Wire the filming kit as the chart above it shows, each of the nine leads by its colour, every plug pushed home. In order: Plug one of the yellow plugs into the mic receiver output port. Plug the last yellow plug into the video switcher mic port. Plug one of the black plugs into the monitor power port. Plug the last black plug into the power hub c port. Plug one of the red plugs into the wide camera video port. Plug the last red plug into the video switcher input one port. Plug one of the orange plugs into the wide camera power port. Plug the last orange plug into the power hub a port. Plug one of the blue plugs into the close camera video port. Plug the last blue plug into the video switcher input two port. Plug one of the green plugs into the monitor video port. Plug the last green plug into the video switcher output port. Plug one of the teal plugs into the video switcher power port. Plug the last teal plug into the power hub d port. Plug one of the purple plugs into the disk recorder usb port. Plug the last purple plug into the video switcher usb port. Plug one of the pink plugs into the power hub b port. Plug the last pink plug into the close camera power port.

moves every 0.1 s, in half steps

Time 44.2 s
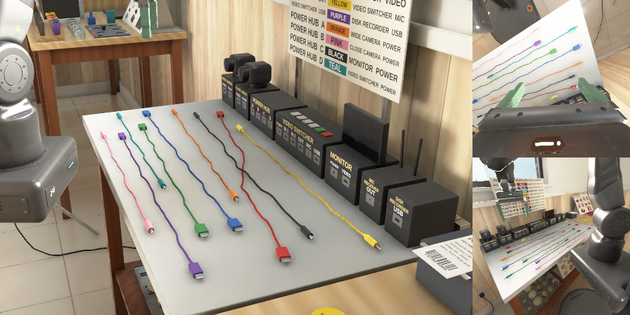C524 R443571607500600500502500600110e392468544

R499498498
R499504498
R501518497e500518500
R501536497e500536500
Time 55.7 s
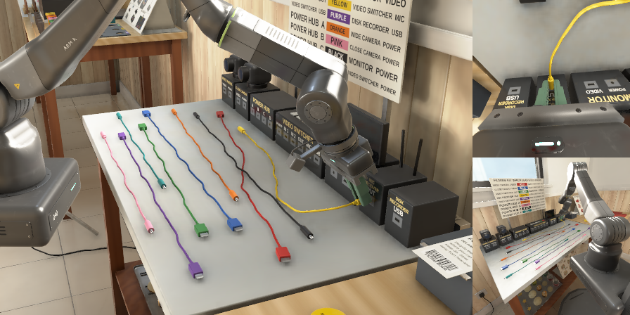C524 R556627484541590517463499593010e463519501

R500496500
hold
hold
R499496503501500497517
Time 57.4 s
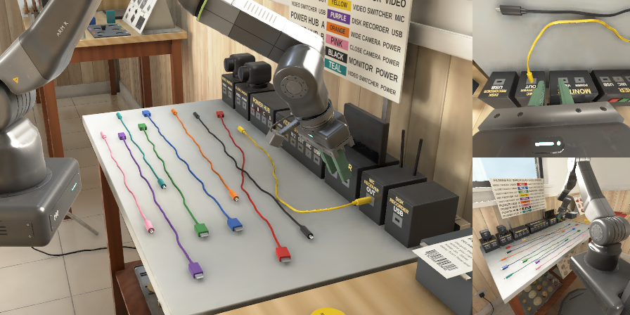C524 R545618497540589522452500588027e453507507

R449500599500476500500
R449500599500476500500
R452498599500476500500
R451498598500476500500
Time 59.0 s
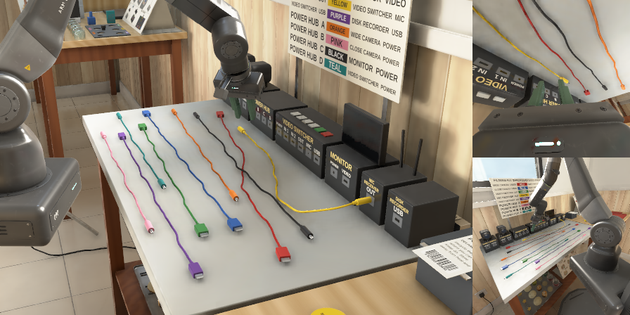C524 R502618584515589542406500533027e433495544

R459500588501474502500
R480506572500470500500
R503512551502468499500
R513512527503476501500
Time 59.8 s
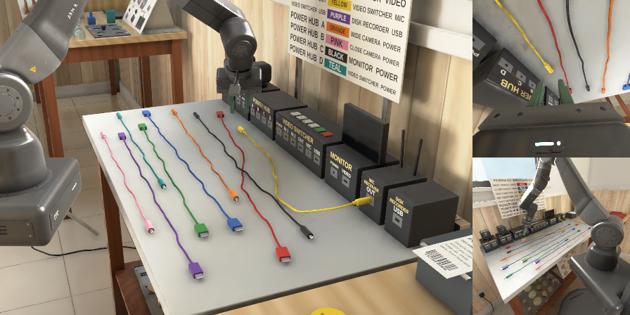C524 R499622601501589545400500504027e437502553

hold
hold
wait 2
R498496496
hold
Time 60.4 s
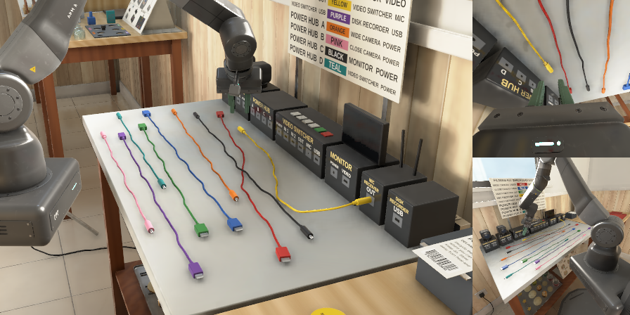C524 R499621601502589546400500504027e437501552

hold
hold
R502510499500498500500
R504522503
R506534506500496500500
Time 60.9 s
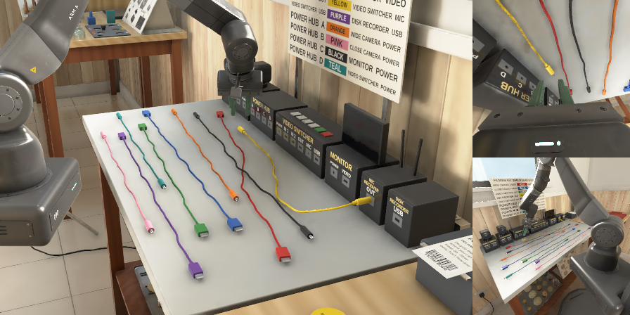C524 R500624602501589546400500503027e439503553

R506542506500496500500
R505536504
R502522504
R498514501
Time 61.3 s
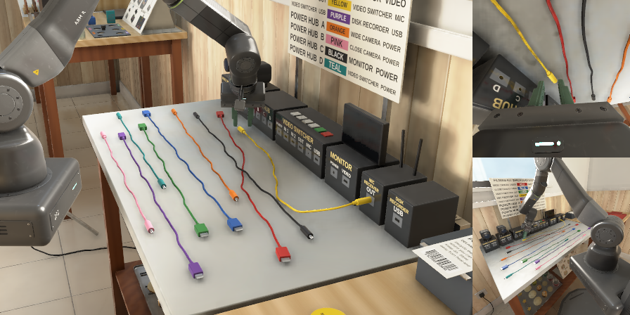C524 R501632603500589545400500501027e443508556

R497512499
R499512498
R499512498
hold
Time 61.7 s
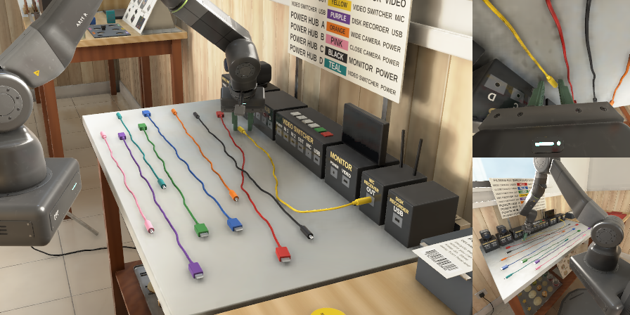C524 R501635603500589546400500501027e444510557

hold
hold
R497498499500498500473
hold
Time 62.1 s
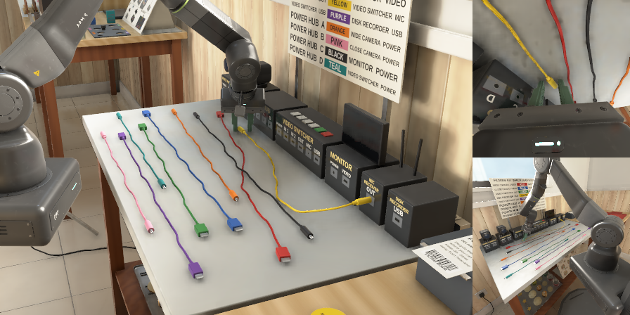C524 R501635603500589545400500500027e445510557

hold
hold
hold
hold
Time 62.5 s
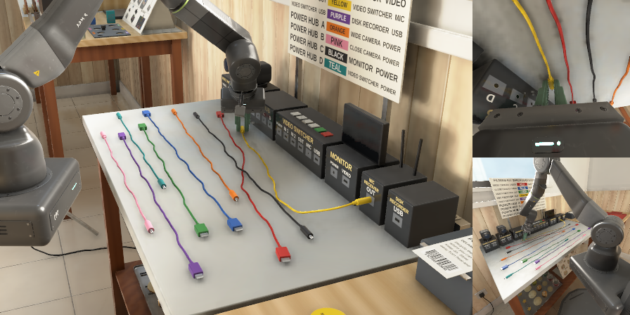C524 R501635603500589545400500500011e445510557

hold
hold
R493486495500504500500
R484470491500506500500
R472448481500512500500
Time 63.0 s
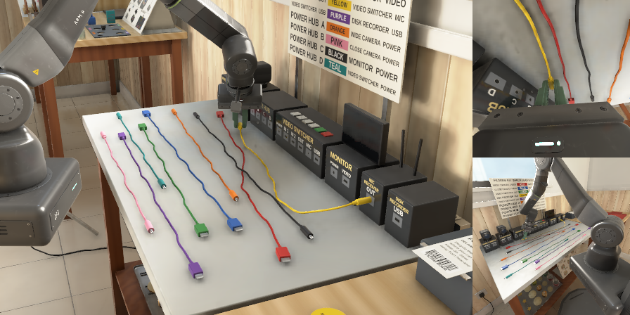C524 R499631602501589545400499504011e442507556

R467434468500520500500
R484446450500526500500
R508468432500532500500
R524486423500534500500
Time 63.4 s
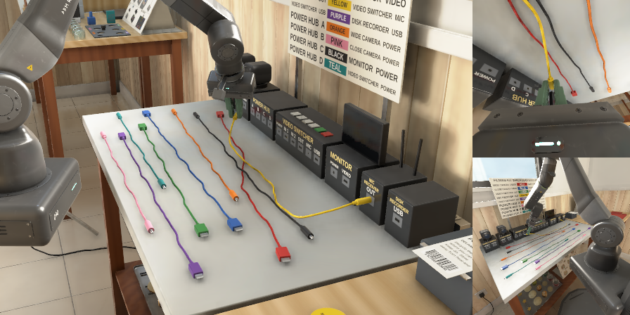C524 R498621590511589544403500526011e433497548

R530494422500536500500
R532498421500536500500
R533496418499536498500
R533496418499536498500
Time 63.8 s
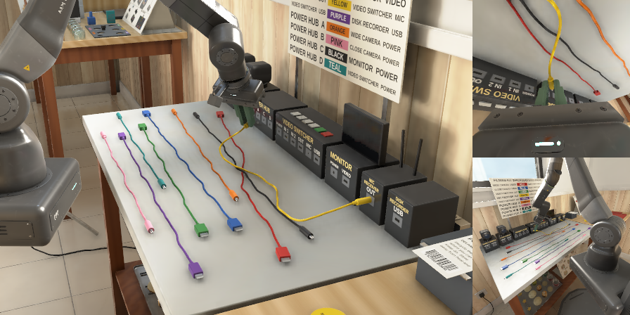C524 R505620572523589540414500551011e434495540

R531496419500536500500
R531496419498534501500
R531496419497534499500
R531496419499536498500
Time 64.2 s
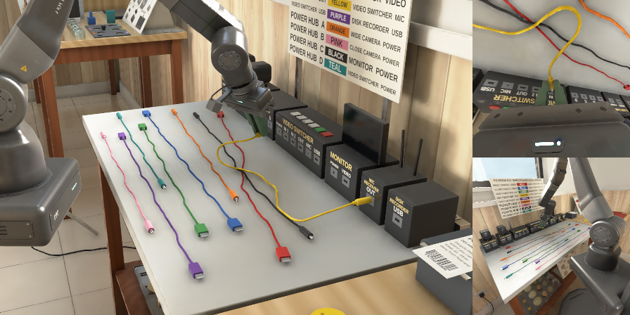C524 R513620555532589532431500572011e435494534

R532498421500536500500
R533500423500536500500
R534504429499534498500
R538514452499530498500
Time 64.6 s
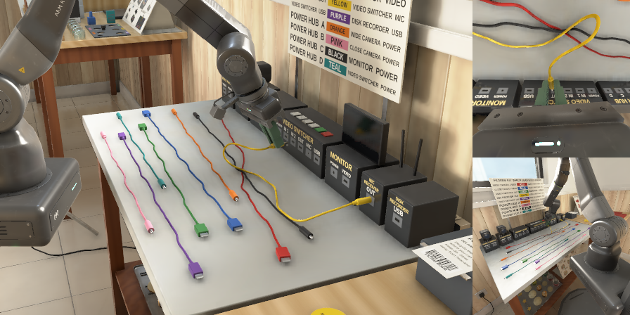C524 R521621539540589522452499588011e438495529

R538526477500526500500
R531528494498520501500
R521522505499512498500
R510510506
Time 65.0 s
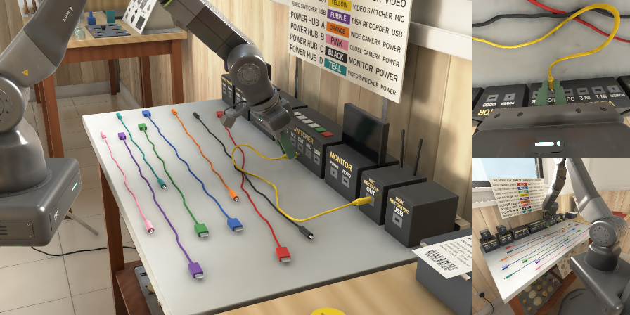C524 R527627538542589517464500593011e445501531

hold
R499498498500500500500
hold
hold
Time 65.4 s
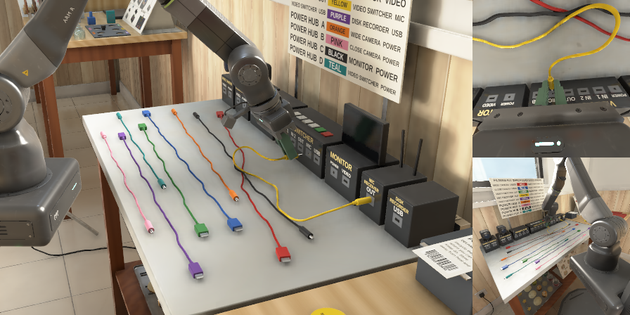C524 R527627538542589517464500593011e445501531

R504498503
R512498505500502500500
R516498505
R516498505500502500500
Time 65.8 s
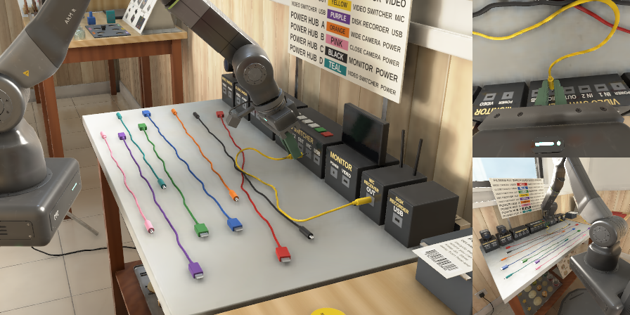C524 R530627539542589516465500594011e446502532

R515498506
R513498507
R515498506
R519498506
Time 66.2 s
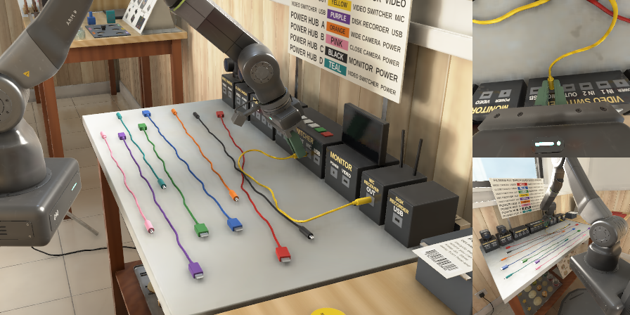C524 R533627540541590516465500594011e448504533

R519496506
R522496506
R522496506
R511498503
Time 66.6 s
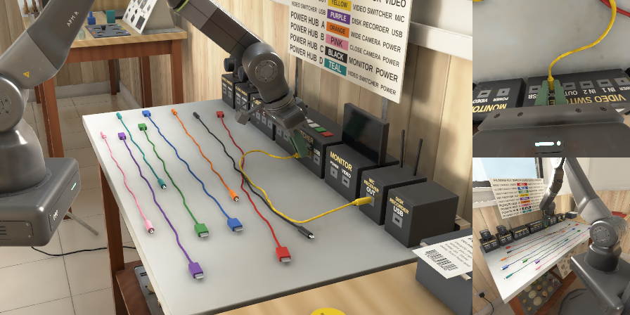C524 R534627541540590516465499594011e449505533

R505498502
R499498498
R496498497
hold
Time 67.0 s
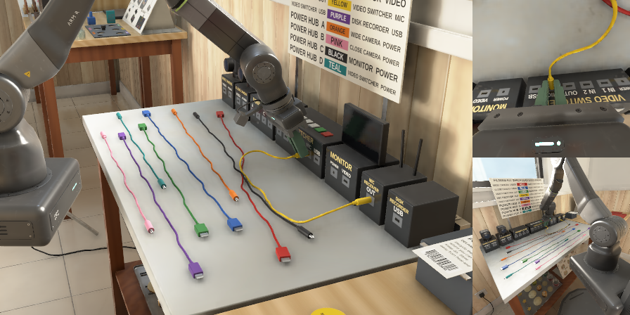C524 R534627541542589516465500594011e448504533

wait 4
R496498497
hold
hold
R496498497500500500510
hold
hold
hold
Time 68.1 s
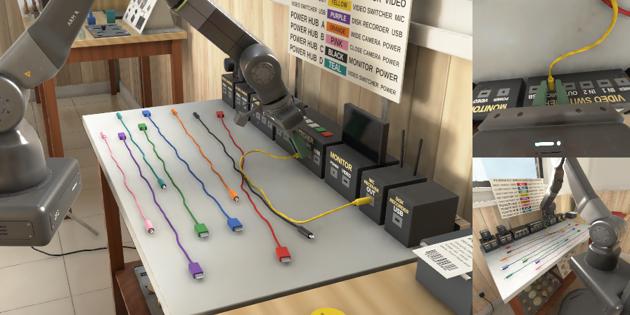C524 R534627541542589516465500594021e448504533

hold
hold
R495490498
R489478497
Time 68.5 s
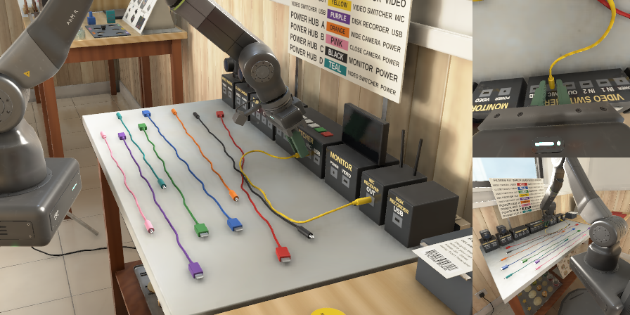C524 R533625540542589516465500594021e447503532

R481466490500506500500
R473460480499514503500
R472464474498522505500
R476482472497530506500
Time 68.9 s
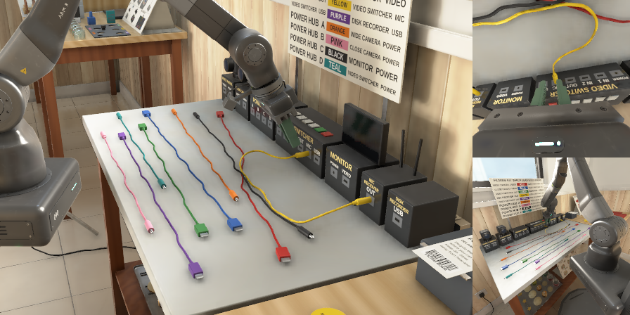C524 R528618536542590510477500597021e441498531

R480494472498534508500
R480498472499536507500
R482500471500536504500
R482502471500536504500
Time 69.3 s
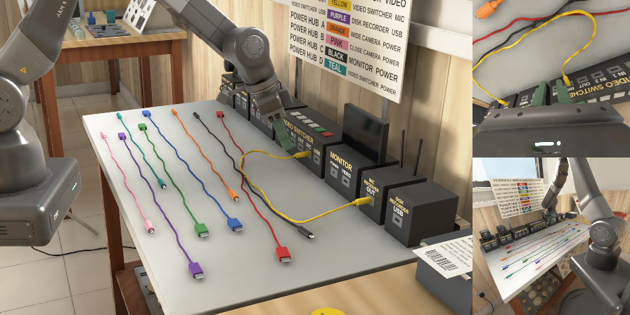C524 R524618530538592499504500600021e439496531

R482502471500536504500
R480500472500536504500
R480500472499536503500
R479500470501536502500
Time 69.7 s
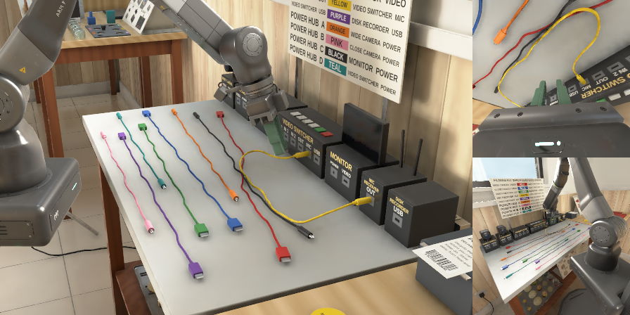C524 R520618523534593489532500595021e438496531

R479500470500536500500
R480498472499536498500
R480500472499534498500
R480500472498534496500
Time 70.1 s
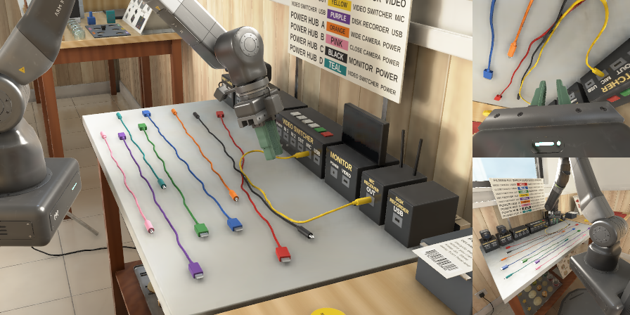C524 R516619517530593480556500583021e438495530

R480500472495536496500
R478500473494536494500
R479500475494534494500
R480504477495536496500
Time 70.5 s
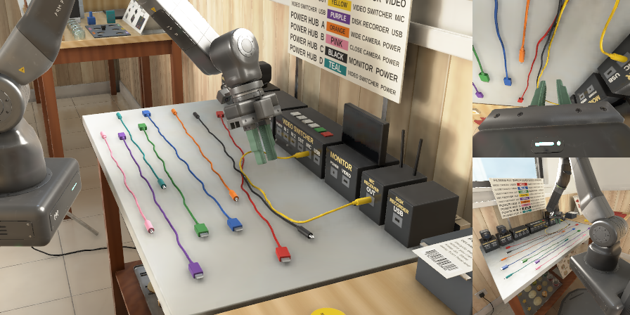C524 R512619511527591468576500565021e438495529

R484510479495536496500
R486514483495536496500
R486518487496534497500
R490524490497532499500
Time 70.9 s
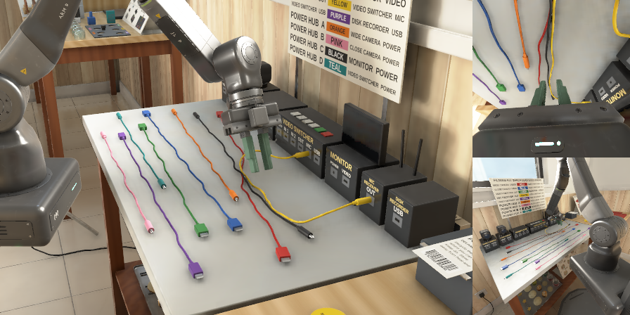C524 R509623508519589459591500542021e441498531

R492524493498528501500
R494520497498520501500
R497510499500512500500
R497504499
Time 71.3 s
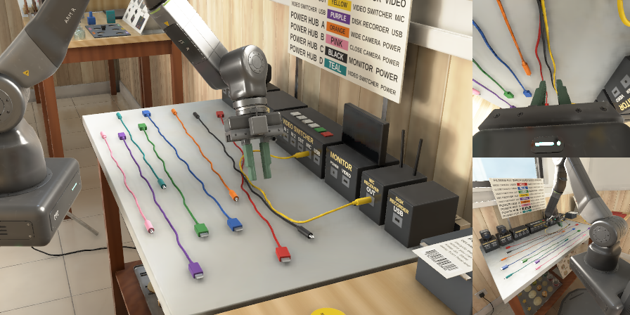C524 R509627507513589457596501529021e446502532

hold
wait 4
R500500500
R501500502
hold
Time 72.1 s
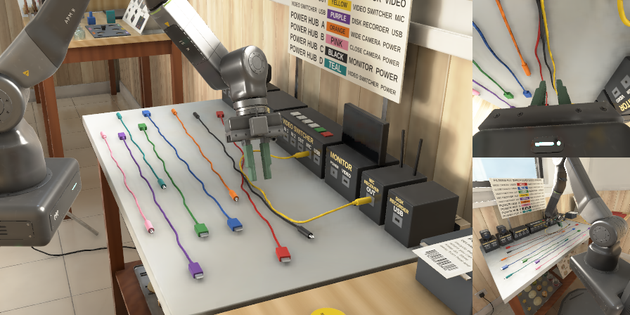C524 R509627507513589457596501530021e446502532

hold
hold
R501486493499498498505
R505474484499496498500
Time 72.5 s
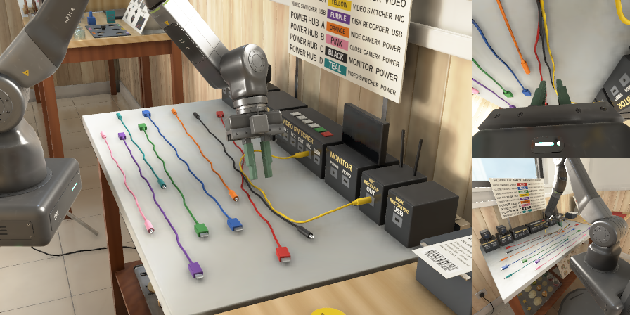C524 R509625507514589456595500531021e445501532

R514464463500492500500
R523462442500488500500
R532472425500486500500
R536488416500484500500
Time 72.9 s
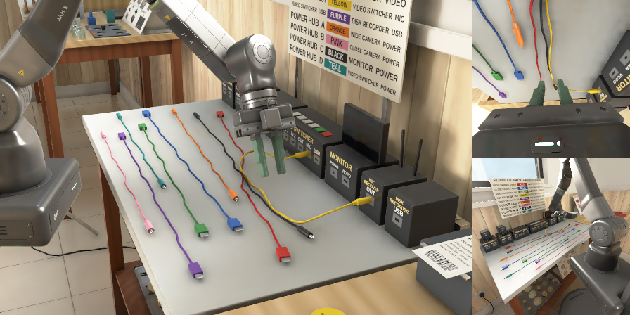C524 R516619493518589458592500539026e443499524

R538498411500482500500
R535502415500482500500
R530516429499484498500
R523532446499486498500
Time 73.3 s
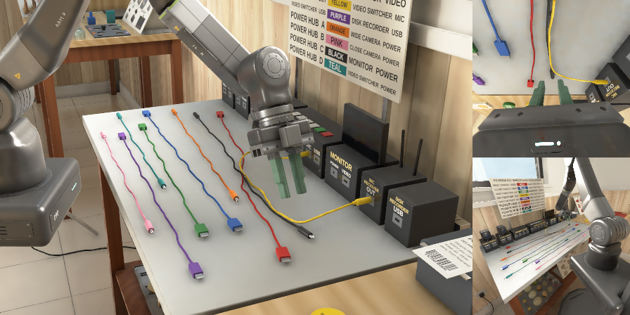C524 R523622476523589461586500551026e448502514

R513534470500488500500
R501528490500492500500
R498514501
R498504501
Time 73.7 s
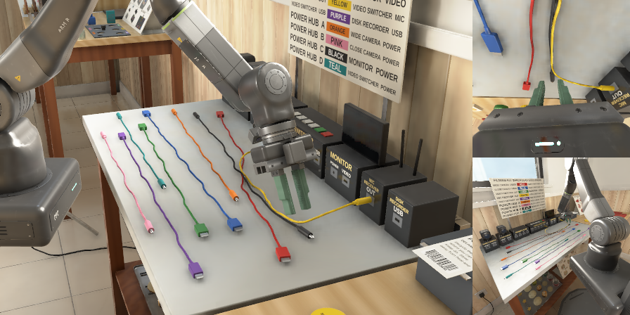C524 R525627473525589462583500555026e452506511

hold
hold
R500508491499504498500
R503518480499506498500
R505522479
